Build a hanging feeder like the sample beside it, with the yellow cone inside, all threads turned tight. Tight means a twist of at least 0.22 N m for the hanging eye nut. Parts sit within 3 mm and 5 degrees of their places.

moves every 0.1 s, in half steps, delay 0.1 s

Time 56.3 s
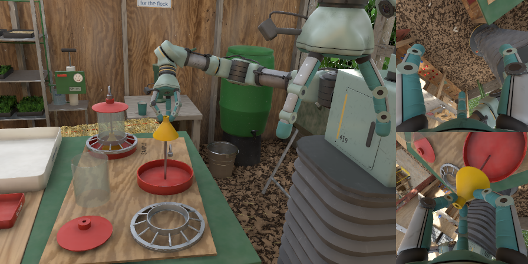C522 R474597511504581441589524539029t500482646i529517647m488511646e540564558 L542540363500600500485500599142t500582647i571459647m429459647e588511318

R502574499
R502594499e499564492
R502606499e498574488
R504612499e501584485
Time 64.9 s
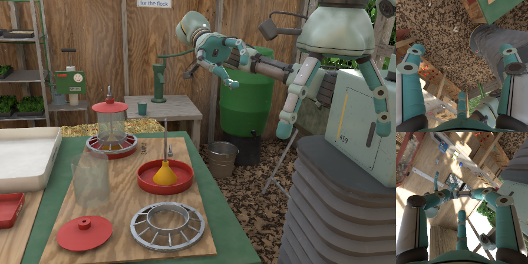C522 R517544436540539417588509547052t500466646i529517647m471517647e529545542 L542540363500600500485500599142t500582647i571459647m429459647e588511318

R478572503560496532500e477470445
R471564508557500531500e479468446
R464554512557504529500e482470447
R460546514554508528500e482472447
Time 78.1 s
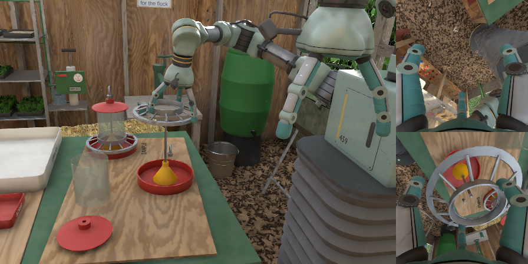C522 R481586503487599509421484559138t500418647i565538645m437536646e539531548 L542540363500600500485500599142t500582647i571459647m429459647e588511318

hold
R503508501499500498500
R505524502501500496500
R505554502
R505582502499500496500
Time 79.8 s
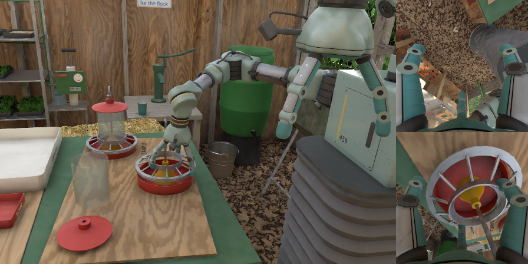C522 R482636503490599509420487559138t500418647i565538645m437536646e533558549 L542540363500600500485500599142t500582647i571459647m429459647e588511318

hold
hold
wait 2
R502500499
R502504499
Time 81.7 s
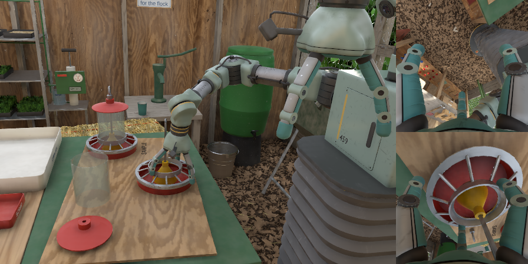C522 R481641503489599509420486559139t500418647i566538645m436536646e532560548 L542540363500600500485500599142t500582647i571459647m429459647e588511318

R506464498i502502500m499502500
R518430485i503503500m498502500
R536402471500502500500
R548382450497510503500i504502501m494504501
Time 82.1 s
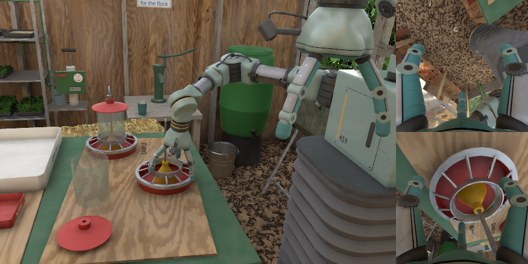C522 R483634502490599509420486559142t500418647i570541645m433538646e533556549 L542540363500600500485500599142t500582647i571459647m429459647e588511318

R545378436494524506500i502501501m495503501
R508392432486548515500i500500501
R459410438480574522500i499499501
R415432449471592527500i499499501m501500500
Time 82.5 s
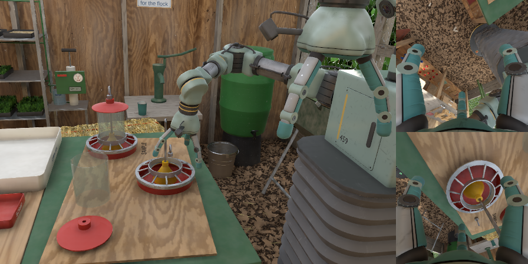C522 R486617492485599506434485574142t500417647i572542646m428541646e532549547 L542540363500600500485500599142t500582647i571459647m429459647e588511318

R386448459466602529500
R374458465461604528500
R369462469457604528500
R368464472454602526500
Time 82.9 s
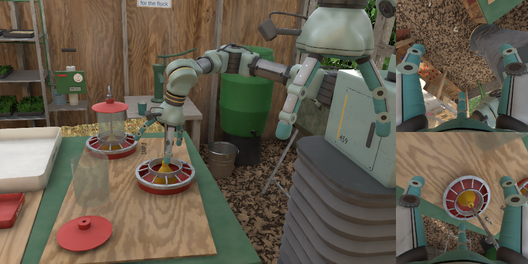C522 R467610486472596500483495598142t500418647i571541647m429541646e528551541 L542540363500600500485500599142t500582647i571459647m429459647e588511318

R368464472450602526500
R368466472447600525500
R368466472442598522500
R368466472440596521500
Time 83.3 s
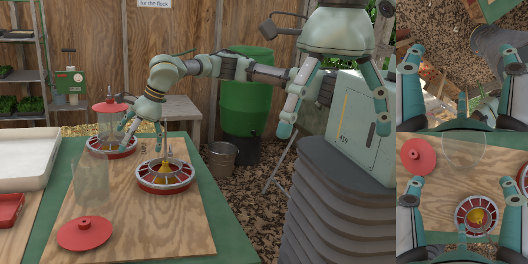C522 R446605481458591493534522592142t500418647i571541647m429541646e523556533 L542540363500600500485500599142t500582647i571459647m429459647e588511318

R368466472434594518500
R366470472432592517500
R370476473431588515500
R386500476437576513500
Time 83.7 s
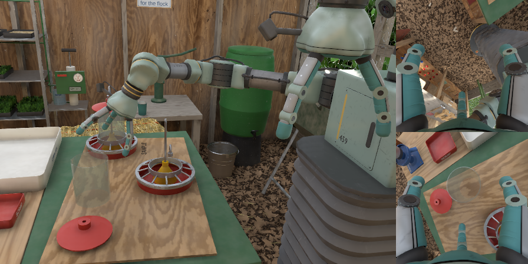C522 R425600477446583487567552553142t500418647i571541647m429541646e518560521 L542540363500600500485500599142t500582647i571459647m429459647e588511318

R409526481448562509500
R443542488464540506500
R471544495480522505500
R491530499
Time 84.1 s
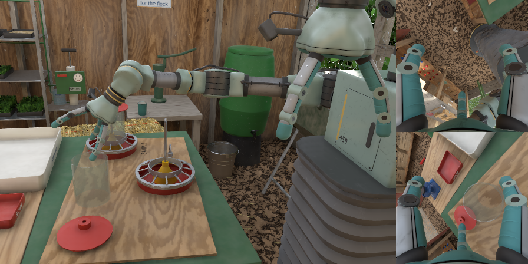C522 R413605474439577484575563520142t500418647i571541647m429541646e515566510 L542540362500600500485500599142t500582647i571459647m429459647e588511318

R501516502
hold
hold
hold
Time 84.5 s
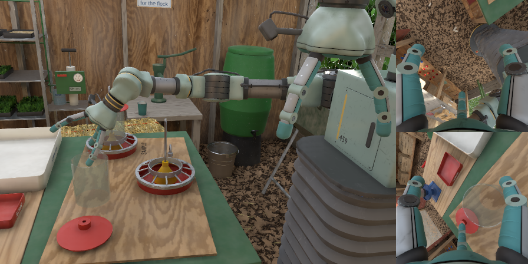C522 R412607475438576484574564519142t500418647i571541647m429541646e515568510 L542540363500600500485500599142t500582647i571459647m429459647e588511318

hold
hold
hold
R507496502
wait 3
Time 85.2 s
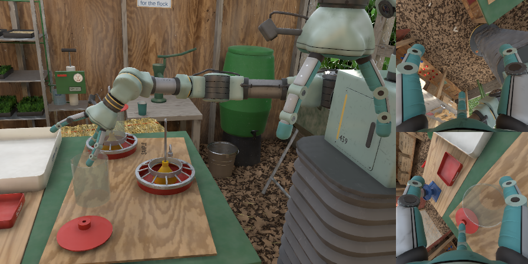C522 R413607474438576484574564519142t500418647i571541647m429541646e515568510 L542540363500600500485500599142t500582647i571459647m429459647e588511318

hold
R505504502
R503514503
R503526503
R503536503
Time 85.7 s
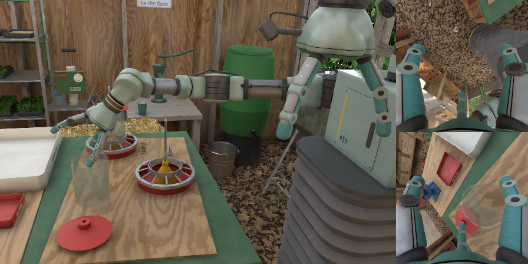C522 R413609475438577484574564519142t500418647i571541647m429541646e515569510 L542540363500600500485500599142t500582647i571459647m429459647e588511318

R504538501
R504538501
R504530501
R504520501
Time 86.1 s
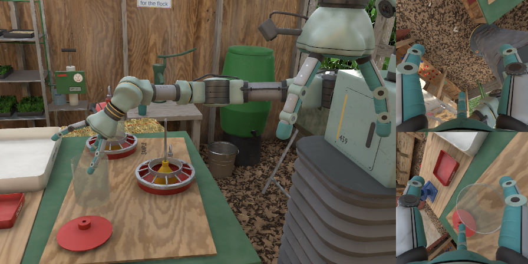C522 R412615475438577484574564519142t500418647i571541647m429541646e516572510 L542540363500600500485500599142t500582647i571459647m429459647e588511318

hold
hold
hold
hold
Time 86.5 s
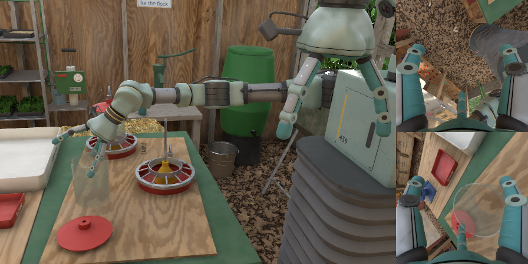C522 R413616475438576484574564519142t500418647i571541647m430541646e516573510 L542540363500600500485500599142t500582647i571459647m429459647e588511318

Ri499499499m502498500
Rm503498500
Ri498498500m504498500
Ri495497501m505498501
Ri494497501m505497501
Rm505497500
Ri495497500m504497500
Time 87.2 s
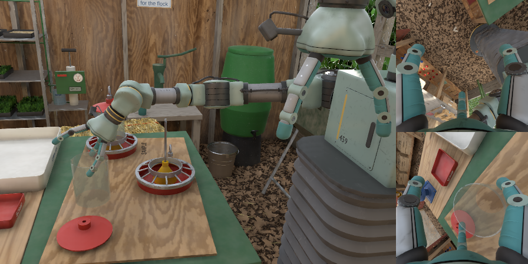C522 R412616475438577484574564519138t500418647i565537647m436537647e516573510 L542540363500600500485500599142t500582647i571459647m429459647e588511318

Ri495497500m504497500
Ri495497500m505497500
Ri495497499m505498499
Ri494497500
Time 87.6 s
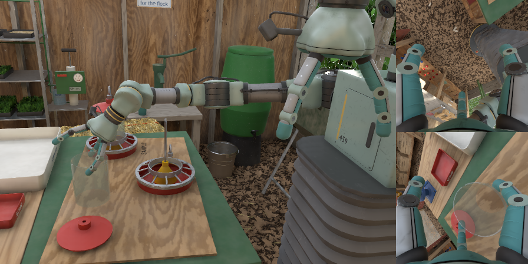C522 R412617475438577484574564519132t500418647i561535646m440534646e516573510 L542540363500600500485500599142t500582647i571459647m429459647e588511318

Ri492497500m507498500
Ri489496500m510497500
Ri487496501m514496501
Ri484496502m517495502
